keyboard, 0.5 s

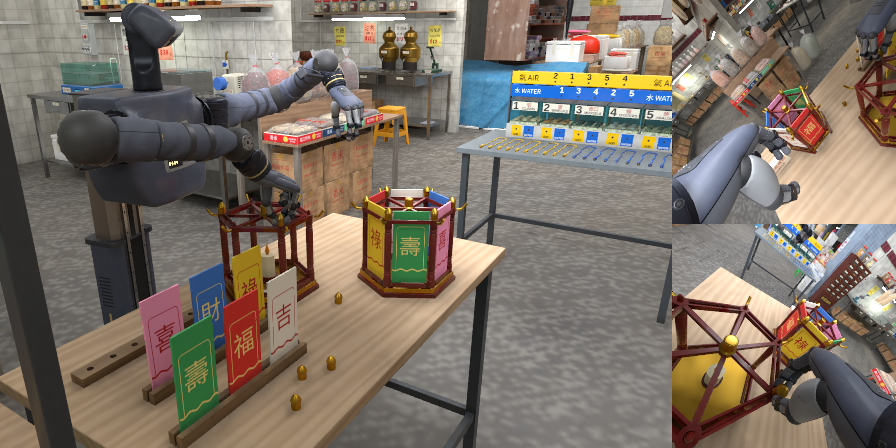R -134 426 1216, 1 100 2, 79 -2 61, 10, tips 16 34 124, 24 59 125, 7 58 125, -10 43 56, -22 42 51. L 22 300 1586, 0 100 0, -62 0 79, 40, tips 15 -19 124, 23 -75 126, 7 -74 125, -10 -41 66, -22 -39 60. Base. Camera 652, 0 34 94, 100 1 0

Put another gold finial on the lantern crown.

R> f3 x10 thumb -1 -6 2 index 0 2 1 middle 0 2 1
